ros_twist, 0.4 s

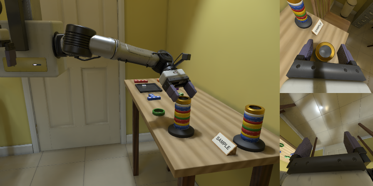R 441 83 275, 0 0 -100, 0 -100 0, 94. L 407 714 152, 71 41 -58, 50 -87 0, 72. Base. Camera 1143 534 394, -95 3 -31, 3 100 1

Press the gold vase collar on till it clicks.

right_twist: {linear: {x: 0.000, y: 0.000, z: 0.000}, angular: {x: 0.00, y: 0.00, z: 0.00}}
right_gripper: {position: 0.094}
left_twist: {linear: {x: -0.109, y: -0.062, z: 0.115}, angular: {x: 0.00, y: 0.00, z: 0.00}}
left_gripper: {position: 0.072}
cmd_vel: {linear: {x: 0.000, y: 0.000}, angular: {z: 0.000}}
